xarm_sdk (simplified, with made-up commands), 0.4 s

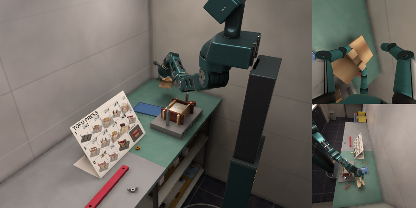R 537 -518 198, 15 -65 -75, -75 -57 34, 83, tips 0 -45 152, 48 28 153, -42 24 152. Base. Camera -171 987 1001, 40 -75 -53, -89 -47 -1
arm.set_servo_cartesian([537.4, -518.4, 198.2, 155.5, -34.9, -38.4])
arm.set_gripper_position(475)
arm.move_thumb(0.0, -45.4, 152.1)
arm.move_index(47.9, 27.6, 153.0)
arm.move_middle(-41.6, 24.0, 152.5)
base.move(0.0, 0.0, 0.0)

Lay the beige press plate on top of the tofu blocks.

arm.set_servo_cartesian([483.4, -443.6, 201.6, 155.4, -34.7, -44.6])
arm.set_gripper_position(388)
arm.move_thumb(0.0, -31.8, 149.3)
arm.move_index(48.2, 27.8, 153.0)
arm.move_middle(-22.8, 13.1, 148.5)
